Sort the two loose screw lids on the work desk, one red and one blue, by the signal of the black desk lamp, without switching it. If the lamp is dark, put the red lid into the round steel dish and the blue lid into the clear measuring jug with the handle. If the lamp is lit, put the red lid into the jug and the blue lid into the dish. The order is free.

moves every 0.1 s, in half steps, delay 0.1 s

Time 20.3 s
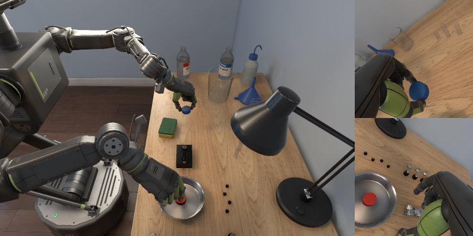C543 R491642331500600500596500471047t515504624i515589625m506544574r490540566l478539560e396601312 L510647430510599501401510488018t515476624i515431625m506455563r490458556l478459551e442606492

L558462579500502490500
L556462580502502489500
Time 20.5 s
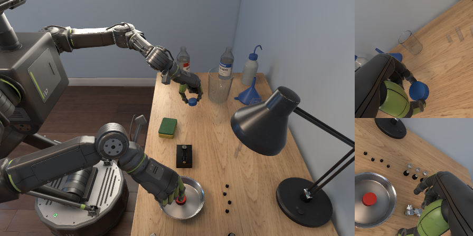C543 R491642331500600500596500471047t515504624i515589625m506544574r490540566l478539560e395601312 L517643438514599501402514489018t515476624i515431625m506455563r490458556l478459551e442605498

L556464578500502490500
L558466577500502490500
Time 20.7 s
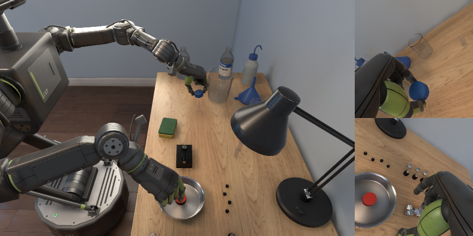C543 R491642331500600500596500471047t515504624i515589625m506544574r490540566l478539560e395601312 L523639446517599502402517490018t515476624i515431625m506455563r490458556l478459551e441603502

L559470581500502490500
L559478583500502488500
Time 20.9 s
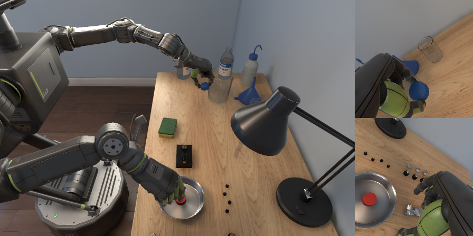C543 R491642331500600500596500471047t515504624i515589625m506544574r490540566l478539560e395601312 L529636455520598502403520491018t515476624i515431625m506455563r490458556l478459551e441603505

L559486583500502488500e500498514
L561492583500500490500
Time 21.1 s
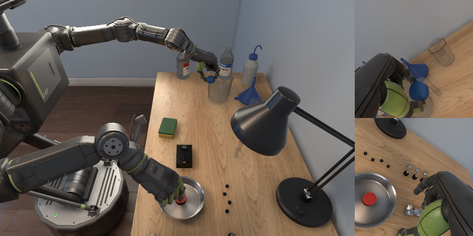C543 R491642331500600500596500471047t515504624i515589625m506544574r490540566l478539560e395601312 L536634464524597502403524492018t515476624i515431625m506455563r490458556l478459551e440603508

L560494581500500490500
L556500576502502489500
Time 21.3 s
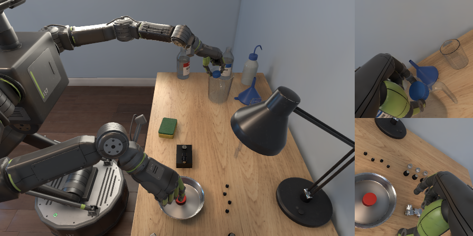C543 R491642331500600500596500471047t515504624i515589625m506544574r490540566l478539560e395601311 L543633473527596502404527492018t515476624i515431625m506455563r490458556l478459551e440602509

L550498569500502490500
L538498554501502492500
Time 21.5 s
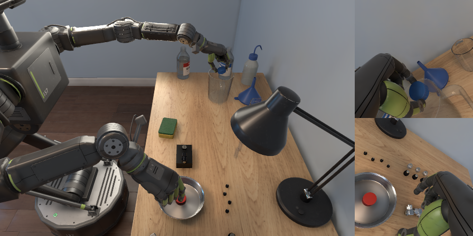C543 R491642331500600500596500471047t515504624i515589625m506544574r490540566l478539560e395601311 L549633481531595502405531493018t515476624i515431625m506455563r490458556l478459551e440603507

L525498538501500494500
L512498520
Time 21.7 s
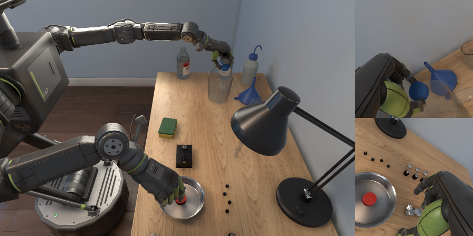C543 R491642331500600500596500471047t515504624i515589625m506544574r490540566l478539560e395601311 L553634486533594502406533494018t515476624i515431625m506455563r490458556l478459551e441604505

hold
hold
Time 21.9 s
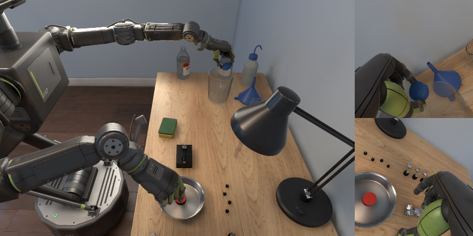C543 R491642331500600500596500471047t515504624i515589625m506544574r490540566l478539560e395601311 L555634487534594503406534493018t515476624i515431625m506455563r490458556l478459551e441604503

hold
hold
hold
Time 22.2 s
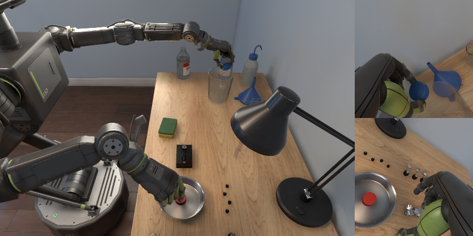C543 R491642331500600500596500471047t515504624i515589625m506544574r490540566l478539560e395601311 L555634487534594503406534493018t515476624i515431625m506455563r490458556l478459551e441604502

hold
L494498501
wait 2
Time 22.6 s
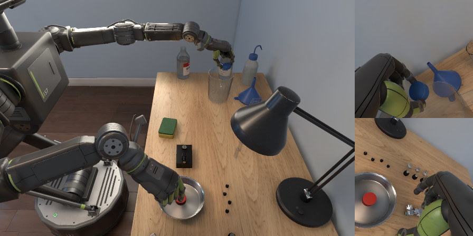C543 R491642331500600500596500471047t515504624i515589625m506544574r490540566l478539560e395601311 L554634487534594503406534493018t515476624i515431625m506455563r490458556l478459551e441604503

hold
L496522501498500502500
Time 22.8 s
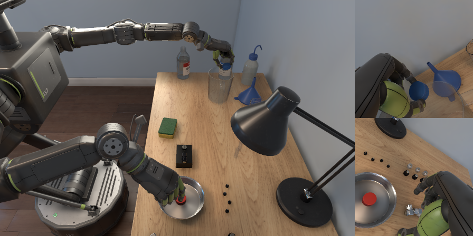C543 R491642331500600500596500471047t515504624i515589625m506544574r490540566l478539560e395601311 L554634487534594503406534493018t515476624i515431625m506455563r490458556l478459551e441604503

L494546499499500504500
L494560499499500504500
